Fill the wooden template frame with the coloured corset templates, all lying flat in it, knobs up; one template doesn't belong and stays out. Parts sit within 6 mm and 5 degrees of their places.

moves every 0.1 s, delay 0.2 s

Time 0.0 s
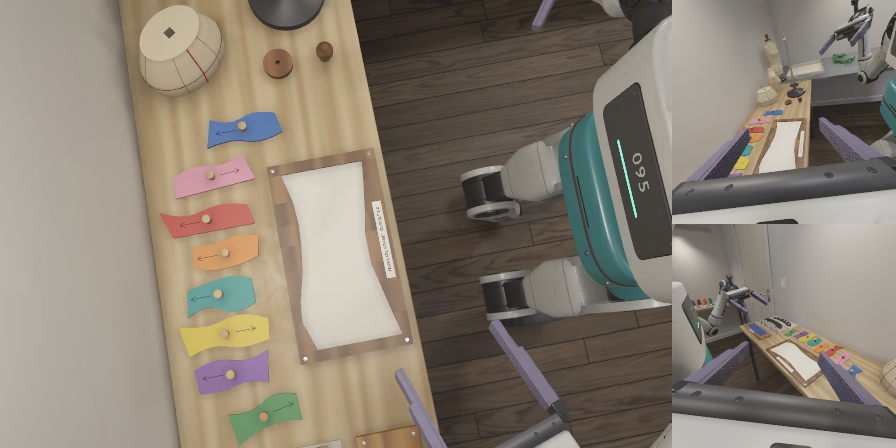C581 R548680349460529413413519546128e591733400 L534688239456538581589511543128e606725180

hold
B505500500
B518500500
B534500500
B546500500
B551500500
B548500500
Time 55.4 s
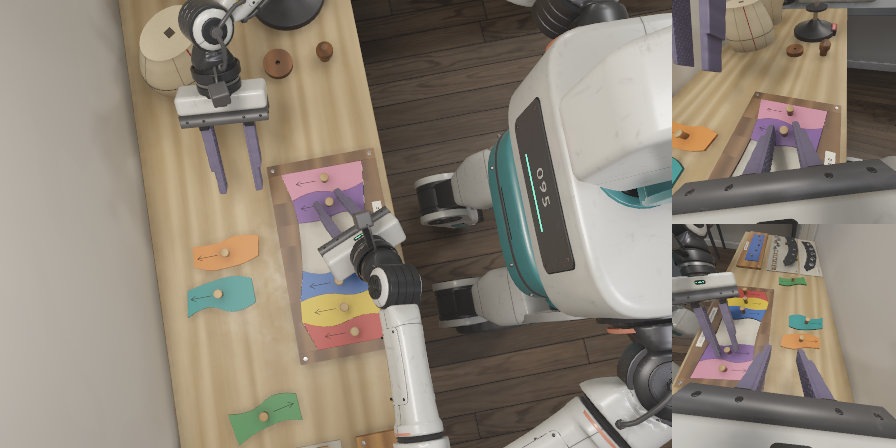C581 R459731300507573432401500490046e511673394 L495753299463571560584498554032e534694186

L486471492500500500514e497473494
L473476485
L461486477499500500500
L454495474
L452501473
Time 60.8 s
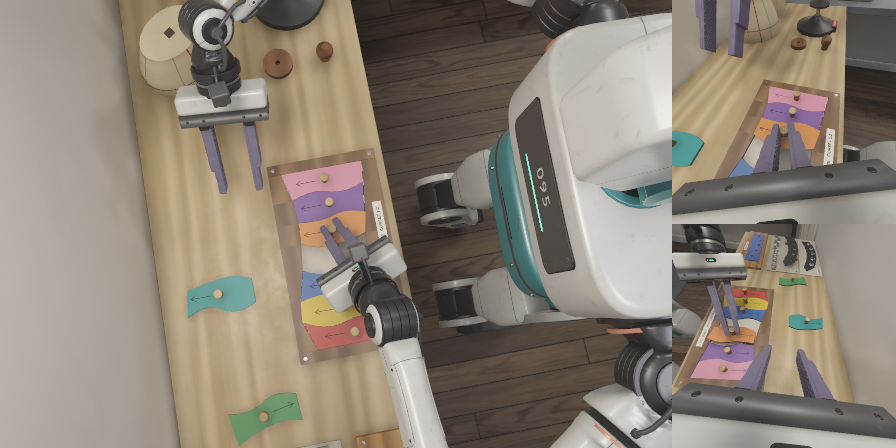C581 R459731300507573432401500490046e511673394 L496751287467574559584493554014e539685177

L499502500
L499501500
L499501500500500502500
L500502500499500504500
L500502499499500504500
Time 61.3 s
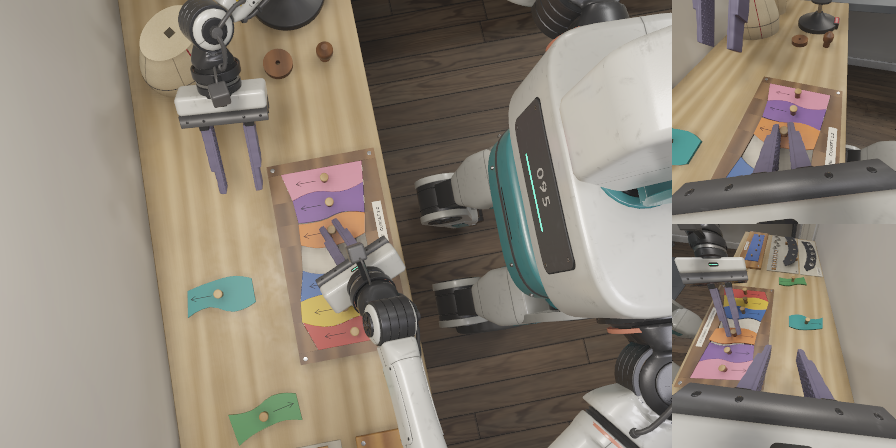C581 R459731300507573432401500490046e511673394 L496753287468574559584493554014e539686177

L500503500499500504500
L500502501
L500501502500500501500
hold
hold
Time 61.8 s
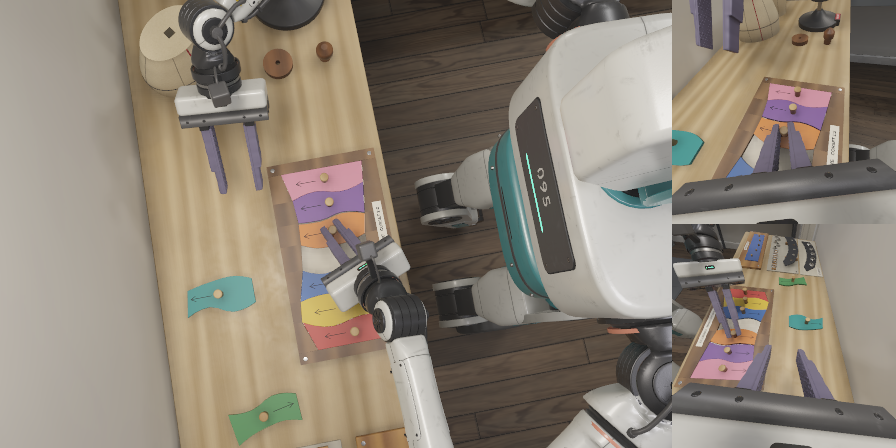C581 R459731299507573432401500490046e511673394 L496754287463573558584500554014e540689177

hold
L500500500500500500518
hold
hold
hold
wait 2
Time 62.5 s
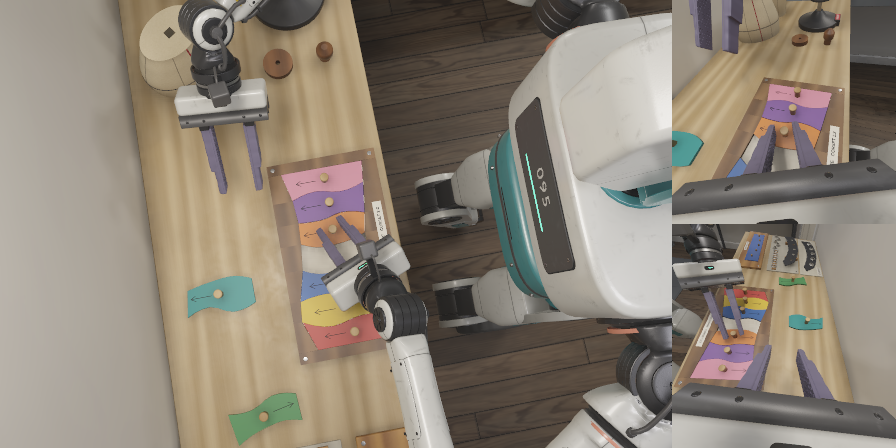C581 R459731300507573432401500490046e511673394 L496754287463572558584500554032e540689177

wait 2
L500495500
L500487500
L497477497500498500500e499485497
L494472493500494500514e500484496
L488477487500489500500e502490496
L484486482500485500500e503497497
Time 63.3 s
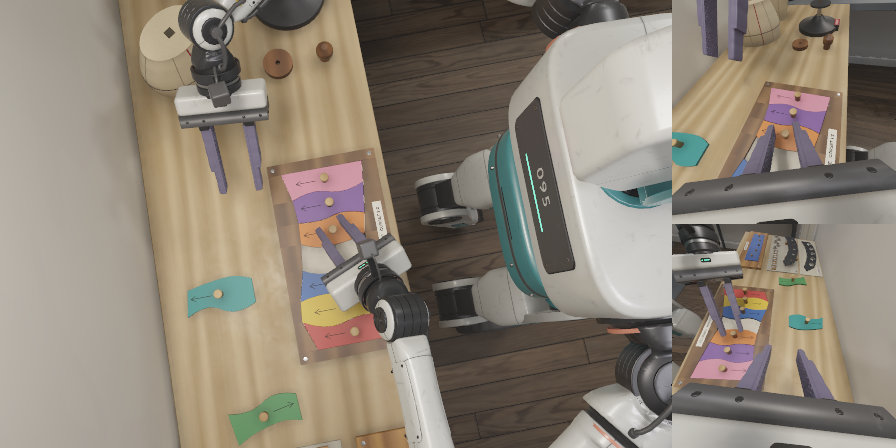C581 R459731300507573432401500490046e511673394 L495747286461572557583500556032e540684176

L482493478500482500500
L481498476500481500500
L482500476500481500500
L483501476500481500500
L484500476499481500500
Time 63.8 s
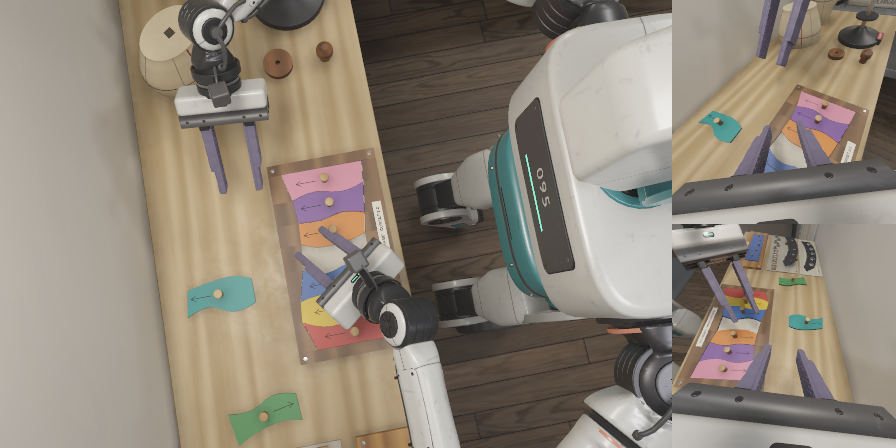C581 R459731300507573432401500490046e511673394 L486741275446572543562500579046e542685174

L485500476499481500500e496501504
L486500476500480500500
L487500474500480500500
L488501474500481500500
L489500475500481500500
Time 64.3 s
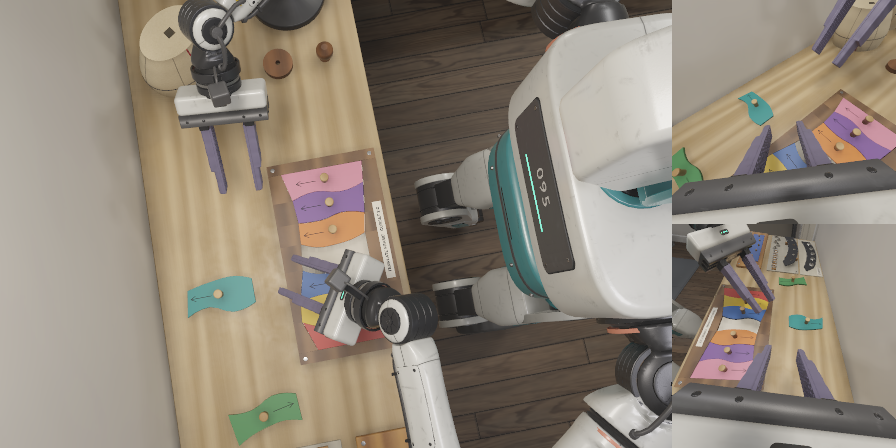C581 R459731300507573432401500490046e511673394 L478741262434573520529500596046e541687176

L490500475499481500500
L490500474499481500500
L491500474500481500500
L493500474500481499500e494499506
L494500474500481499500
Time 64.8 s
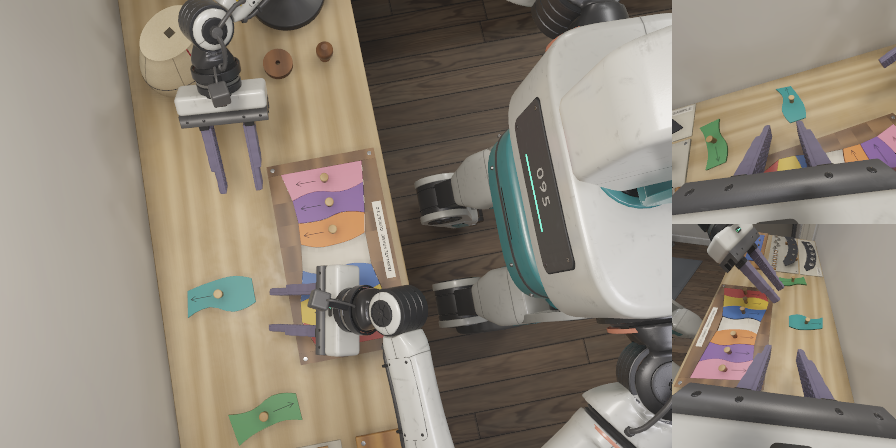C581 R459731300507573432401500490046e511673394 L472741249432573498497500600046e539689178

L494500473500481500500
L495501474499481500500
L496500474499481500500
L497500474500481500500e495497505
L498500474500481500500e493488504
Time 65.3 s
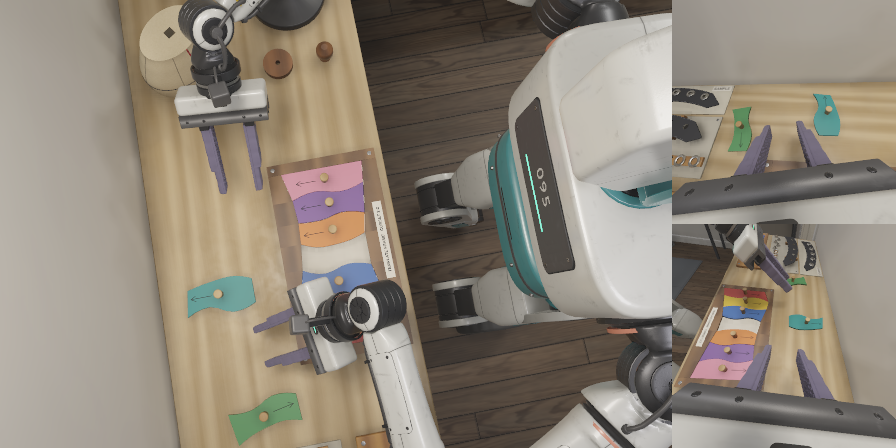C581 R459731299507573433401500490046e511673394 L469742233438573472459500591046e536690182

L498501473500481500500e492482504
L499503473500481500500e493481503
L500506474500481500500e493485505
L501508475500481499500e494492506
L502508477500483499500e496493504
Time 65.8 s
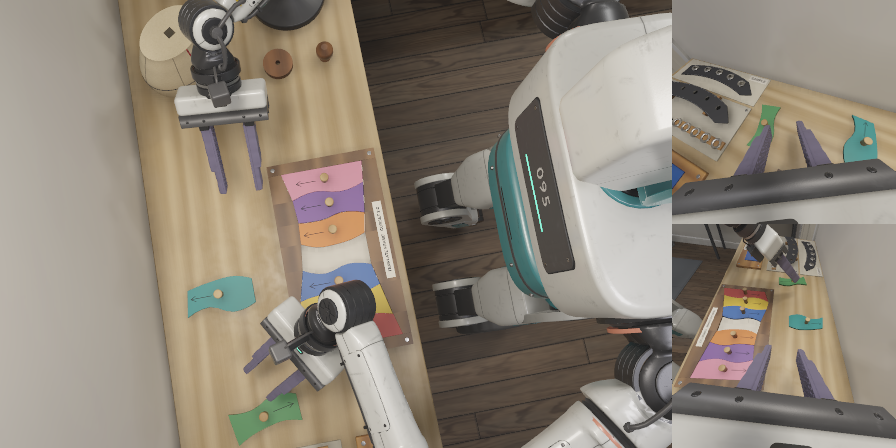C581 R459731300507573432401500490046e511673394 L468742220450574454432500573046e533684184

L502506480500486500500e498496502
L502504486500490500500e499499501
L501503492500494500500
L500501496
L500501499500499500500
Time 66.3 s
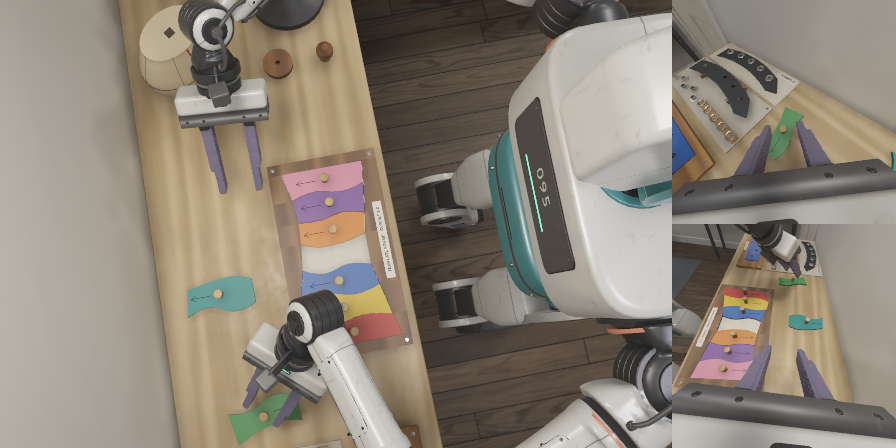C581 R459731299507573432401500490046e511673394 L469746209466574442414500550046e531681186

hold
L500500500
L500501499
L499507497
L498513494
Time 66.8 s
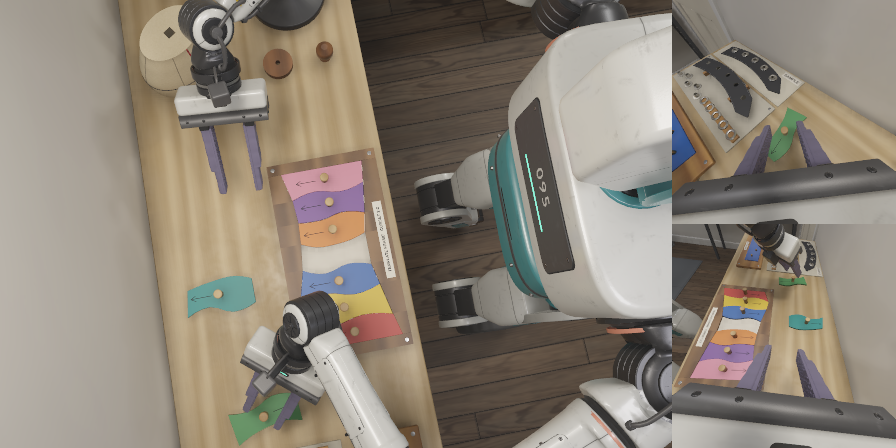C581 R459731300507573432401500490046e511673394 L469746207468574441412500548046e531681186

L497516493
L497516493500500500488
L498514496
L499510497
L499505499
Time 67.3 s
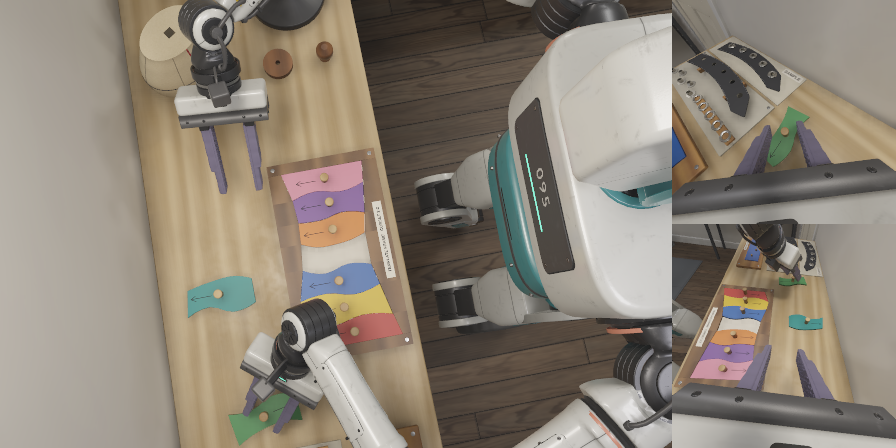C581 R459731300507573432401500490046e511673394 L467753205468574441412500548046e532684186

hold
hold
L500500500500500500466
hold
hold
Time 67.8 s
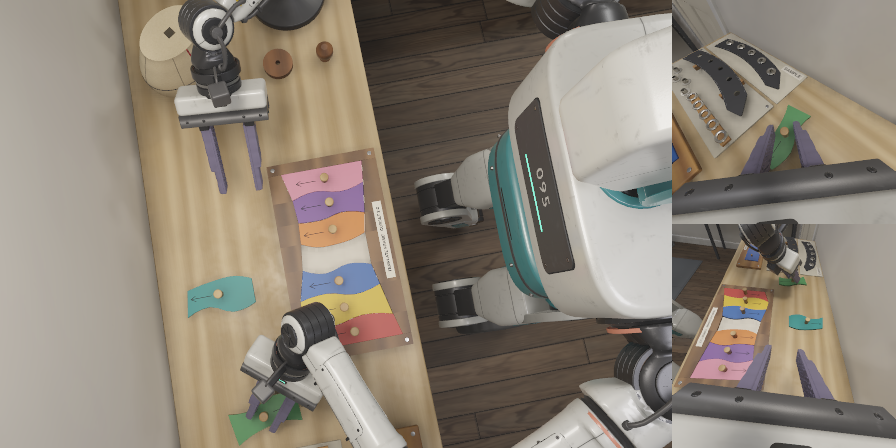C581 R459731300507573432401500490046e511673394 L467755204468574441412500548034e532685186

hold
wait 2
L500494500
L500486501500501500500
L500475503500503500500
L501469504500505500500
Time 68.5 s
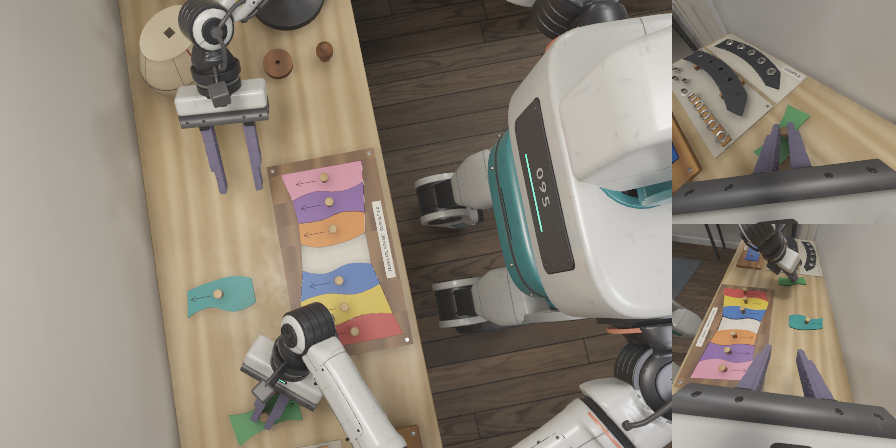C581 R459731300507573432401500490046e511673394 L467754204468574441412500548014e532684185

L502474508500510500500
L502484512499515500500
L501493514499518501500
L501498514500519500500
L502500514500519500500
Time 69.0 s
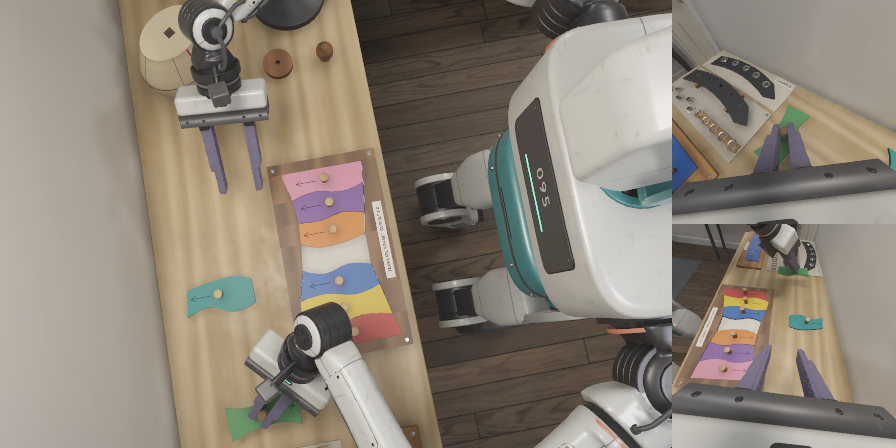C581 R459731300507573432401500490046e511673394 L468742208459574446421500561014e534679181

L503500515500519500500e512494487
L503500515500519500500e512493488
L503500515501518500500
L503501515501518500500
L504501516500519500500
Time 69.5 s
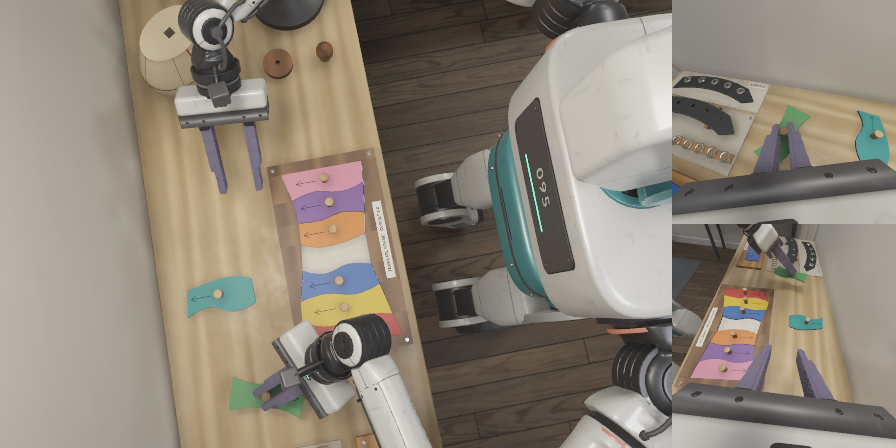C581 R459731300507573432401500490046e511673394 L469742216442573464448500585014e541676174

L504500516500519501500
L504499516500519501500
L504500516500519500500
L504500516501519500500
L505500516501519500500e515493490
